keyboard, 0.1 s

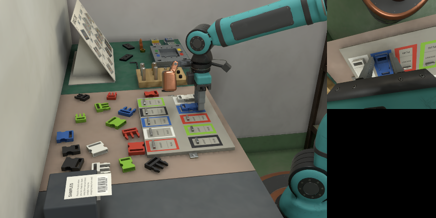R 118 583 1144, 1 100 0, 14 0 -99, 43. Camera 614, 0 47 88, 100 1 0

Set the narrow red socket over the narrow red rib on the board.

> a3 r8 w2 q2
